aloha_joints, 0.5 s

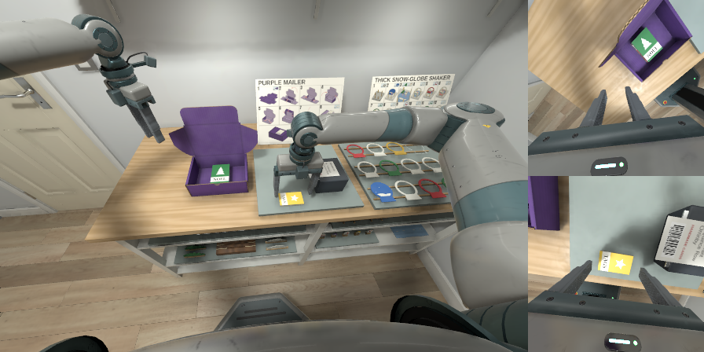R joints 87 38 -94 123 84 -86 84, 494 -148 872, 0 0 -100, 0 -100 0, 112. L joints 112 44 -107 91 106 -89 6, 645 303 1036, 0 0 -100, -62 -79 0, 44. Torso joints 664. Base. Head -6 49. Camera 134 -7 1386, 65 -6 -75, -10 -100 0
[1.959, 0.774, -1.860, 1.591, 1.844, -1.551, 0.111, 0.34, 1.514, 0.669, -1.639, 2.143, 1.473, -1.508, 1.473, 0.88, 0.664, 0.000, 0.000, 0.000, -0.098, 0.851]

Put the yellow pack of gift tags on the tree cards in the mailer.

[1.958, 0.774, -1.860, 1.590, 1.844, -1.551, 0.111, 0.34, 1.459, 0.654, -1.666, 2.114, 1.407, -1.478, 1.476, 0.88, 0.664, 0.000, 0.000, 0.000, -0.095, 0.850]
